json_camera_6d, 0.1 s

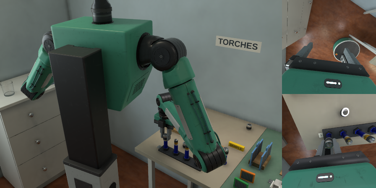R 126 216 1350, 4 90 44, 78 25 -57, 27. L -367 -76 1705, 4 90 44, 89 17 -42, 110. Base. Camera 1661, -4 -90 -44
{"right": {"position": [0.126, 0.216, 1.350], "rotation": [0.624, -0.369, 0.689, 0.780, 0.249, -0.574], "gripper": 0.027}, "left": {"position": [-0.367, -0.076, 1.705], "rotation": [0.454, -0.405, 0.794, 0.890, 0.169, -0.423], "gripper": 0.110}, "base": [0.000, 0.000, 0.000]}

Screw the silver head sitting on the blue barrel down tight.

{"right": {"position": [0.126, 0.216, 1.350], "rotation": [0.840, -0.267, 0.473, 0.542, 0.358, -0.760], "gripper": 0.021}, "left": {"position": [-0.367, -0.076, 1.705], "rotation": [0.454, -0.404, 0.794, 0.890, 0.169, -0.423], "gripper": 0.110}, "base": [0.000, 0.000, 0.000]}
